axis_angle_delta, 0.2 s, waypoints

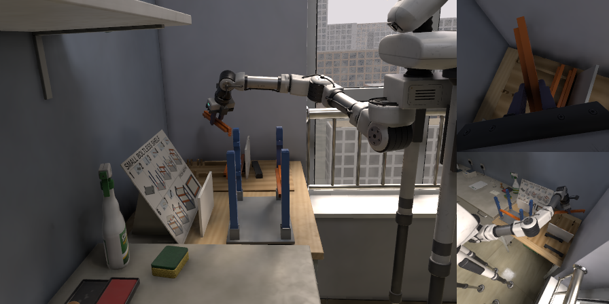R 850 -410 240, 33 -45 -83, -83 -55 -3, 24. Base. Camera 596 1189 579, 12 -95 -28, -99 -11 -5

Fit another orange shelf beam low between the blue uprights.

position: 0.2 1.7 2.6; rotation: -0.17 -0.05 0.98 9.1; gripper: 1.4
base: 0.0 0.0 0.0
